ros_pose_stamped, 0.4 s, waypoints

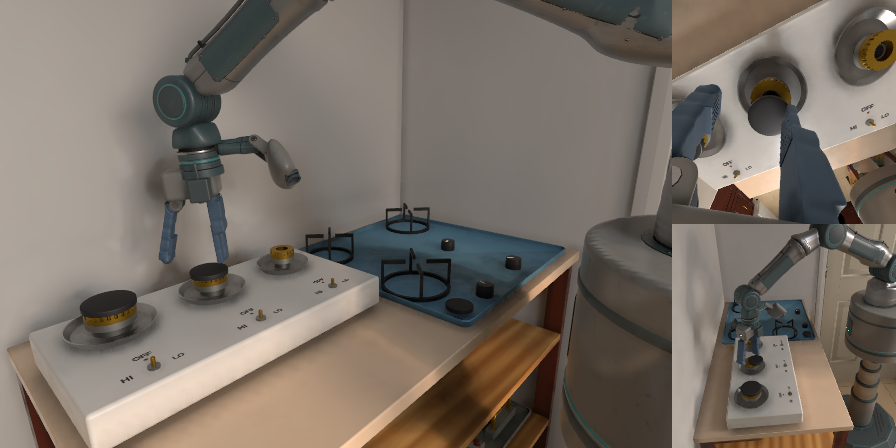R 584 398 138, -3 -7 -100, -46 -88 8, 72. Base. Camera -102 596 387, 81 -51 -28, -54 -84 -3
pose: {position: {x: 0.5837, y: 0.3983, z: 0.1377}, orientation: {x: 0.971, y: -0.238, z: -0.009, w: 0.037}}
gripper: {position: 0.0718}
base: {forward: 0.0000, left: 0.0000, turn_left: 0.000}

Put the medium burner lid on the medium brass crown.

pose: {position: {x: 0.5623, y: 0.3878, z: 0.1261}, orientation: {x: 0.970, y: -0.239, z: -0.007, w: 0.035}}
base: {forward: 0.0001, left: 0.0000, turn_left: 0.000}
